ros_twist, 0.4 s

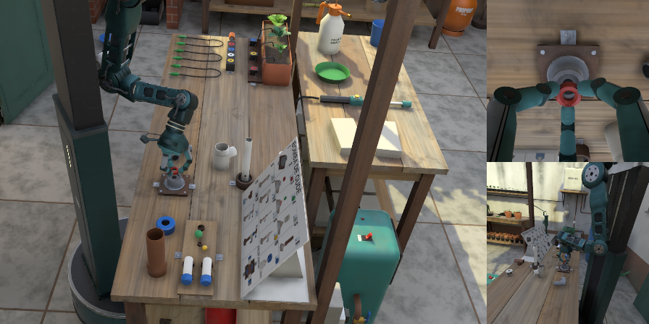R 121 -171 79, 0 0 -100, 86 52 0, 26, tips 0 -20 151, 19 11 151, -19 11 151. Base. Camera -384 -1398 1253, 41 64 -65, 87 -48 7

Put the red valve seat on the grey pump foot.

twist: {linear: {x: -0.001, y: -0.002, z: -0.031}, angular: {x: -0.02, y: 0.00, z: -0.02}}
gripper: {position: 0.011}
thumb: {thumb_x: 0.000, thumb_y: 0.000, thumb_z: 0.000}
index: {index_x: 0.000, index_y: 0.000, index_z: 0.000}
middle: {middle_x: 0.000, middle_y: 0.000, middle_z: 0.000}
cmd_vel: {linear: {x: 0.000, y: 0.000}, angular: {z: 0.000}}
